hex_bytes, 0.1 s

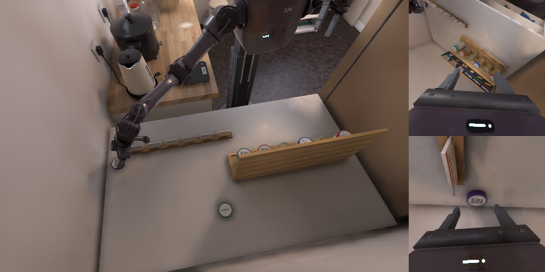R -427 803 356, -53 82 -21, 38 0 -93, 80. L 419 450 696, -30 76 -57, 78 54 32, 80. Base. Camera 862, -4 87 50, 100 4 0

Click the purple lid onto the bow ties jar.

81080281780080080045180080080080080080045D800800800
